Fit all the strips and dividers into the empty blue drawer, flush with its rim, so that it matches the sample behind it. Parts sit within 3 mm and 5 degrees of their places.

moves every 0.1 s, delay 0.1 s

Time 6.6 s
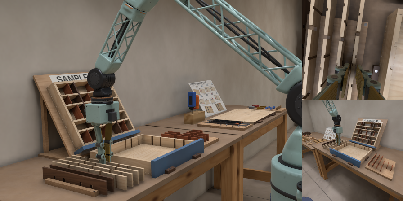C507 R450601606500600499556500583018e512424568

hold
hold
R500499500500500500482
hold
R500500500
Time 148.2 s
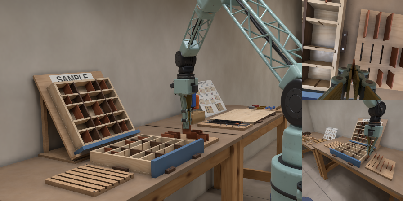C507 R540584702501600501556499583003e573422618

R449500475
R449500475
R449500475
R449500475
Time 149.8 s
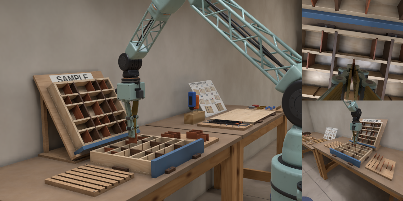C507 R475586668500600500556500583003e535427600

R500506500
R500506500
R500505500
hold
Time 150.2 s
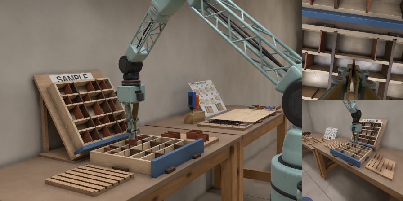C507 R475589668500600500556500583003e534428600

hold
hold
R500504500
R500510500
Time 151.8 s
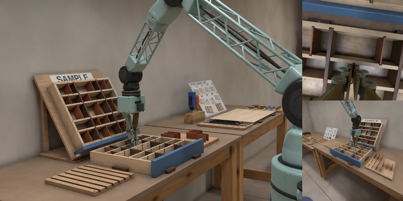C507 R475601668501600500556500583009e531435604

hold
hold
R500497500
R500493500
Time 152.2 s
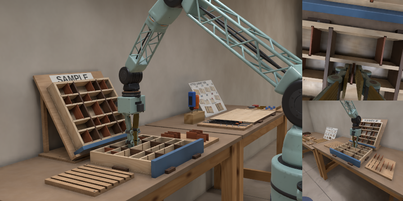C507 R475601668500600500556500583016e531435604

R501485500
R501476500
R502474502
R505481507
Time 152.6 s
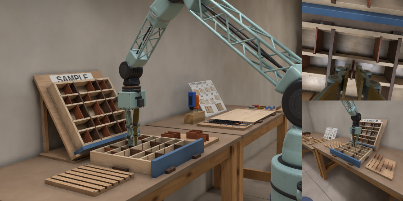C507 R475594668500600500556500583016e533431602

R512492516
R520497526
R526499533
R529501538
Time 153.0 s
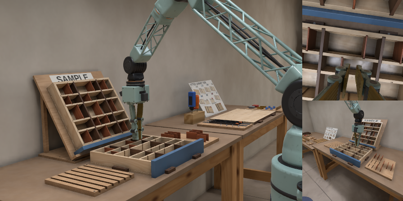C507 R482590677500600500556500583016e537430604

R530501541
R531501541
R532500541
R532500540
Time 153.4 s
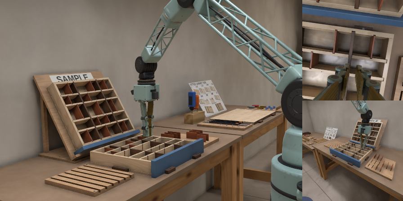C507 R494590694500600499556501583016e545434614

R532501541
R531500541
R531501540
R530503538
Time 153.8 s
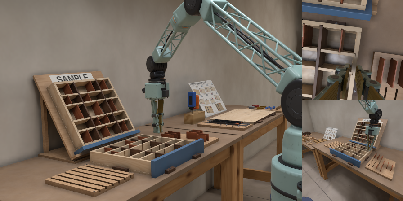C507 R508590712500600498556501583016e553440624

R526505534
R520507527
R513506518
R507504509
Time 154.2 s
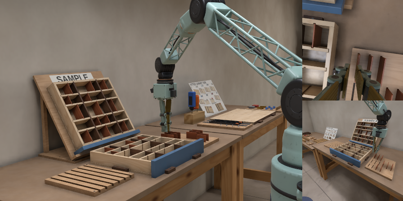C507 R518592726500600498556501583016e559448633

R502502503
hold
R500500500
hold
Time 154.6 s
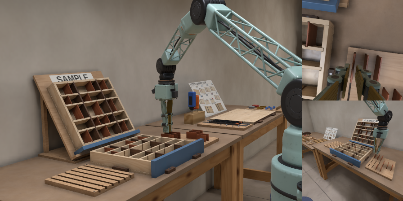C507 R519593727500600499556500583016e560449634

hold
R500506500
R500512500
R500518500
R500519500
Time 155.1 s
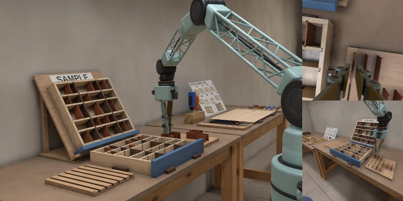C507 R519595727500600500556500583016e560450635

R500515500
R500508500
R500501500
R500500500500500501484
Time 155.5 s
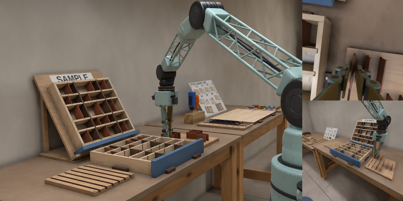C507 R519601727501600499556500583016e559454636

hold
hold
hold
hold
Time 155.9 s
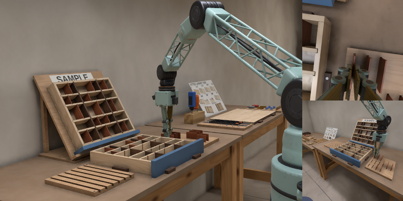C507 R519601727500600499556501583004e560454637

hold
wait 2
R500497500
R500492500
R500481500
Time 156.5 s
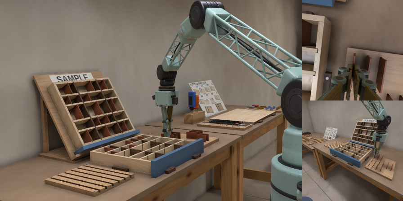C507 R519601727500600500556501583003e560453636

R500472500
R499467499
R498469497
R495478490
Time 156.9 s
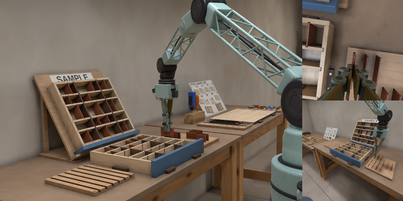C507 R519590727499600500556500583003e561447633

R491489481
R484496469500500499500
R479498460
R476499455
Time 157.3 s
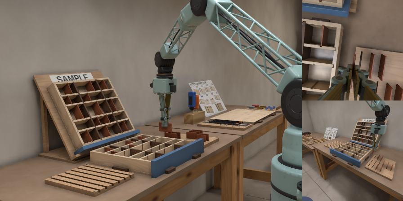C507 R515584719499600500556500583003e559440627

R476500453
R476500452
R476499452
R475499452
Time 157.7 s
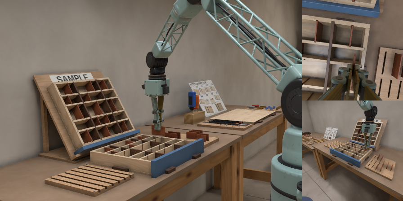C507 R505584699500600502556499583003e553430615

R475499452
R476500452
R476500453
R475500453
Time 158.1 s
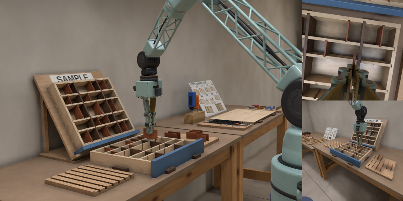C507 R495584678500600502556498583003e547422604

R475500453
R475499452
R476500453
R478500456
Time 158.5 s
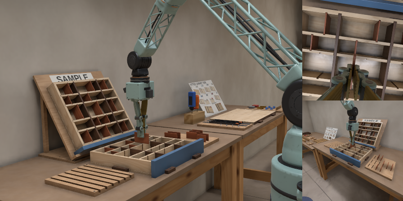C507 R485584657500600501556499583003e540417593

R480500461
R484501470
R489503479
R494504489
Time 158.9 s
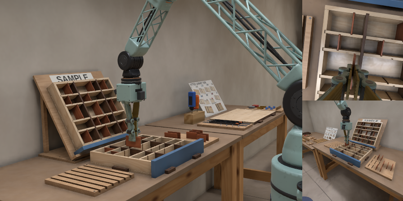C507 R477584640501600502556498583003e535414583

R497504495
R499505499
R500506500
R500507500
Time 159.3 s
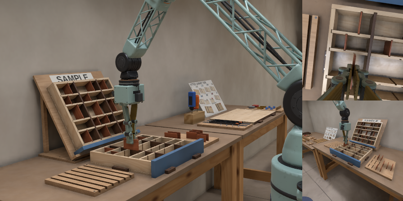C507 R475586637500600500556500583003e534415583

R500506500
R499506500
R500505500
R500503500
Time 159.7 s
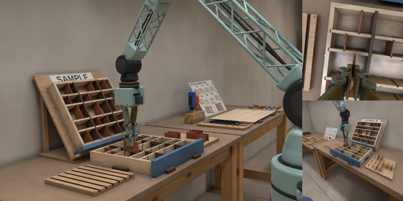C507 R475589637500600500556500583003e533416584

hold
hold
R500504500
R500510500
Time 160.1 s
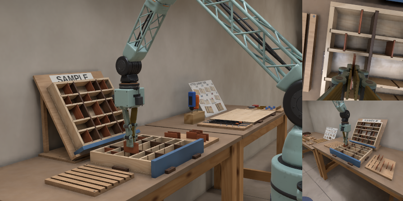C507 R475590637500600500556500583003e532417584

R500518500
R500522500
R500521500
R500517500
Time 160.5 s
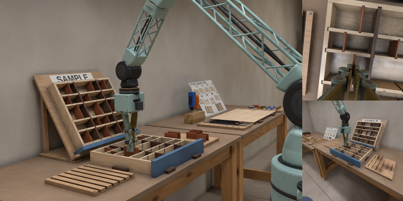C507 R475596637500600500556500583003e530420586

R500510500
R500505500
hold
hold
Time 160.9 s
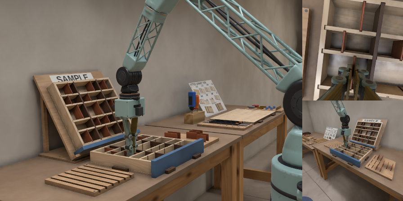C507 R475601637500600500556500583003e528423588

R500502500500500500510
hold
hold
hold
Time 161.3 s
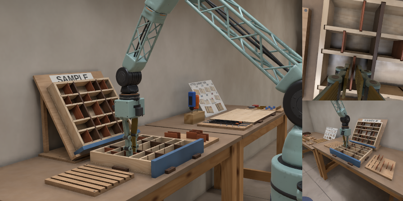C507 R475601637500600500556500583016e528423588

R500497500
R500494500
R500486500
R500476500
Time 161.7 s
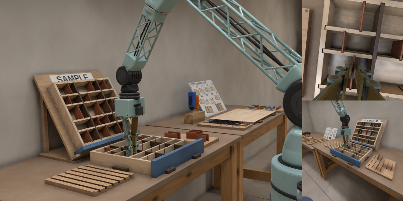C507 R475600637500600500556500583016e528423588

R501474503
R504481508
R509492518
R516497529
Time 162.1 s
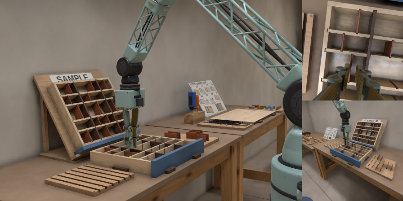C507 R476591639500600500556500583016e532417585

R521499539
R523501545
R524501546
R525500547
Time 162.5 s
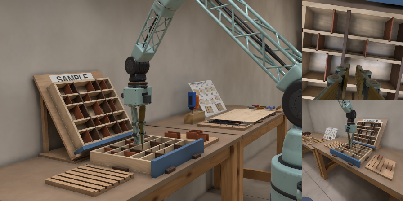C507 R485590656500600499556501583016e538420594

R525500547
R525501547
R525501546
R525500547
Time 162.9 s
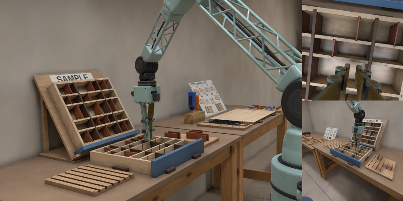C507 R495590677500600498556501583016e545425606

R525500547
R524501547
R524500546
R524501547
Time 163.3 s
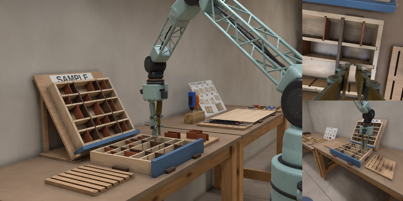C507 R505590697500600498556502583016e551432617

R525501547
R525501547
R524501545
R523503544
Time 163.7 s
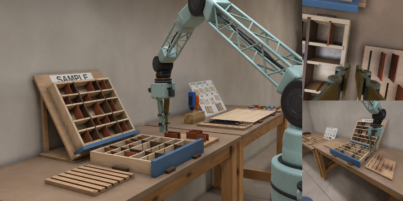C507 R516590717500600498556502583016e558441628

R520505539
R516507531
R510506520
R505504511
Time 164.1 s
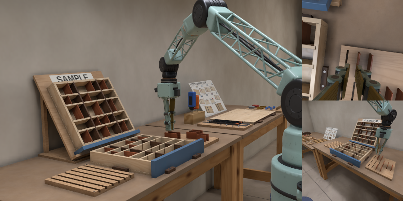C507 R523592733500600498556502583016e563452637

R501502505
hold
hold
hold
